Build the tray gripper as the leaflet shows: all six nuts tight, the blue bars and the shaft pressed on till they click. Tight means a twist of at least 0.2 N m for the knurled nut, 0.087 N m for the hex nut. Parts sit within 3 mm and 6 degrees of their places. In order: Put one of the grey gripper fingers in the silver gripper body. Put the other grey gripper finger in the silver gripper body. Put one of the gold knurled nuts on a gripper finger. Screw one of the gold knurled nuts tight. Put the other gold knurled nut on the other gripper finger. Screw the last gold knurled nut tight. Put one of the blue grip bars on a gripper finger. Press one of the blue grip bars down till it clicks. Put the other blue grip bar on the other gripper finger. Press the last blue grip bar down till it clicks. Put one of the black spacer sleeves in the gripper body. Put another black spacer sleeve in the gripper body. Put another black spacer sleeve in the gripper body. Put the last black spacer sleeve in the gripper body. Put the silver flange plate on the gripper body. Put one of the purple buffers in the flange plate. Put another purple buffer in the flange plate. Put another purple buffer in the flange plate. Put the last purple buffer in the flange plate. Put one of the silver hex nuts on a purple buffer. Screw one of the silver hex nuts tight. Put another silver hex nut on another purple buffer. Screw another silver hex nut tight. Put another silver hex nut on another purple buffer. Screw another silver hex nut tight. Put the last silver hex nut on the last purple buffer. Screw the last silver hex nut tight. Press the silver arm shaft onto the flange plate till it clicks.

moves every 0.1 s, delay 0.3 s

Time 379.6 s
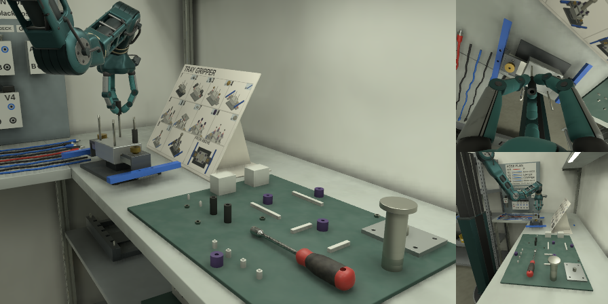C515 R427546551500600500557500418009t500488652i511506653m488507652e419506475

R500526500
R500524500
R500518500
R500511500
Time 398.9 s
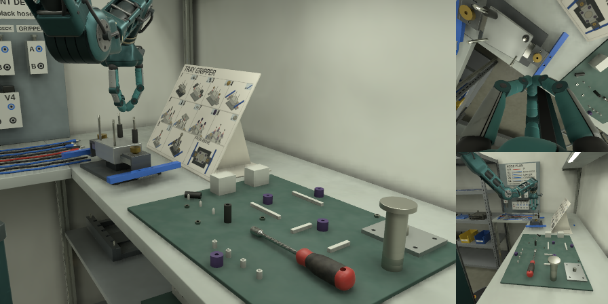C515 R436539519500600500568500427000t500493653i506504653m493504653e438499441

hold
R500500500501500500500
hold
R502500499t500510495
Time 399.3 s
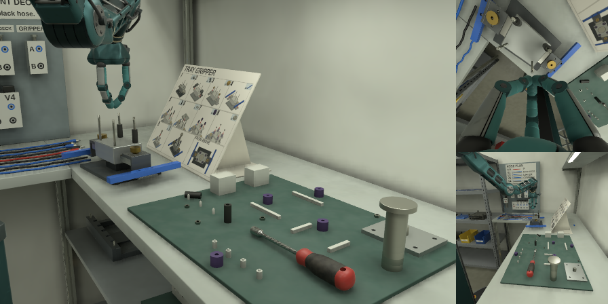C515 R428539525500600499573500432000t500493653i506503653m493504653e434493448

R509501494500502500500t500504496i493496494m506496495
R518502488500504500500t500492499i505503498m495503499
R532504480500507500500t500484500i514508499m487507500
R543504473500509500500i514508500m487508500
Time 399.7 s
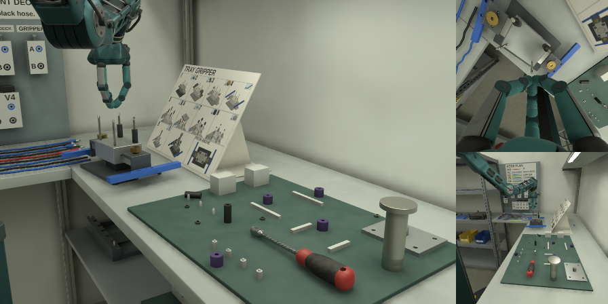C515 R429539525500600500573500432000t500493653i506503654m493504653e434493448

R548506469500510500500
R548507468500511500500t500496500
R548510468500511500500
R546513467499511500500
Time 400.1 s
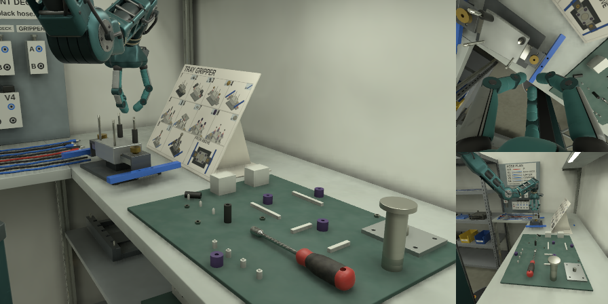C515 R443540516500600501565501424024t500478653i517510652m483510652e439499441

R544517466499511500500
R542520466499511500500
R540523465500511500500
R538526465500511499500
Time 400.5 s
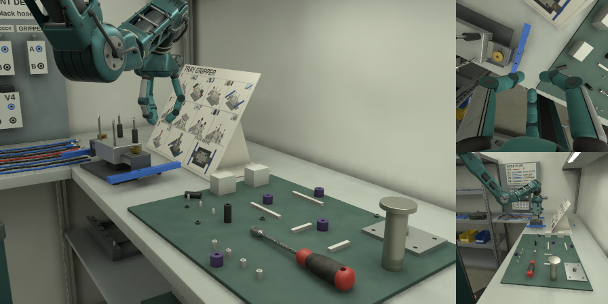C515 R462545502500600501553501415031t500476653i520512652m480512652e445505430

R533531468499510499500
R528535475499508499500
R517533485
R507527494500502500500
